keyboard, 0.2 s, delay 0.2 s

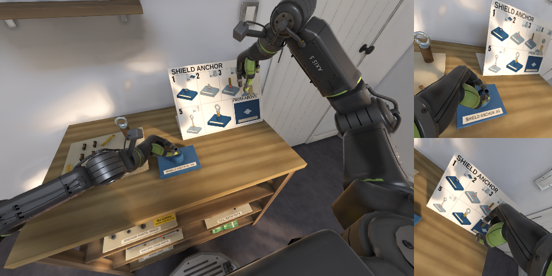R 120 234 479, 0 100 0, -33 0 94, 8, tips 15 30 124, 15 63 125, 6 44 75, -10 40 66, -21 39 60. L -118 413 351, 74 62 26, 36 -4 -93, 3, tips 15 -33 124, 16 -59 125, 7 -45 63, -10 -42 56, -22 -41 51. Base. Camera 495, 0 71 70, 100 0 0

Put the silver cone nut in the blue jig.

R> x1 L> a1 f4 s1 x3
